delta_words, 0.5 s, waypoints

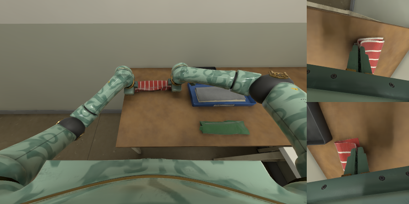R 128 514 437, 2 92 40, 2 40 -92, 3. L -132 515 417, -1 92 40, 0 -40 92, 2. Base. Head 0 58. Camera 546, 0 85 53, 100 0 0

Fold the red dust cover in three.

R up 58 away 8 tipnear 9 tipleft 1 open 1 L up 58 away 13 tipnear 9 open 1 B500500500 E500500
